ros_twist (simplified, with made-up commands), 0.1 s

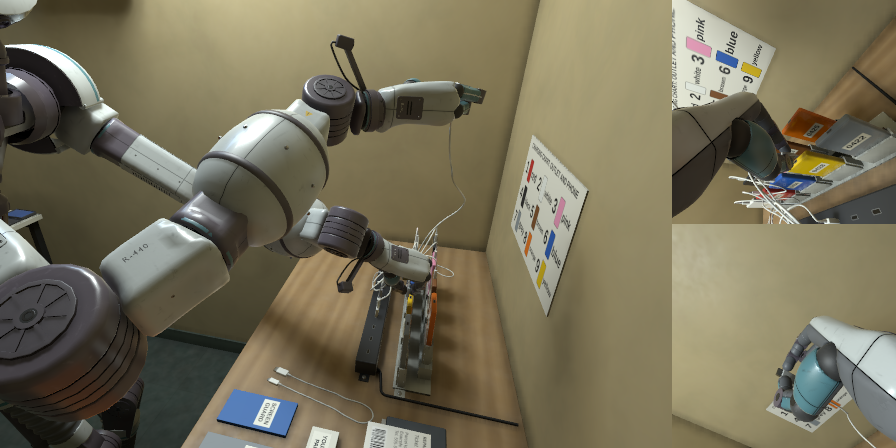R 896 -107 631, 70 71 -1, 71 -70 -1, 2, tips 24 42 133, 27 73 135, 9 55 79. L 861 -86 200, 26 47 -84, -96 25 -16, 0, tips 21 -45 153, 25 -66 155, 9 -55 78. Base. Camera 610 -799 718, 10 89 -44, 99 -10 2

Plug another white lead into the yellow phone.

right_twist: {linear: {x: 0.019, y: -0.002, z: -0.006}, angular: {x: 0.00, y: 0.00, z: -0.03}}
right_gripper: {position: 0.000}
right_thumb: {thumb_x: 0.000, thumb_y: 0.000, thumb_z: 0.000}
right_index: {index_x: 0.000, index_y: 0.000, index_z: 0.000}
right_middle: {middle_x: 0.000, middle_y: 0.000, middle_z: 0.000}
left_twist: {linear: {x: 0.018, y: 0.056, z: 0.006}, angular: {x: 0.00, y: 0.00, z: 0.00}}
left_gripper: {position: 0.000}
left_thumb: {thumb_x: 0.000, thumb_y: 0.000, thumb_z: 0.000}
left_index: {index_x: 0.000, index_y: 0.000, index_z: 0.000}
left_middle: {middle_x: 0.000, middle_y: 0.000, middle_z: 0.000}
cmd_vel: {linear: {x: 0.000, y: 0.000}, angular: {z: 0.00}}
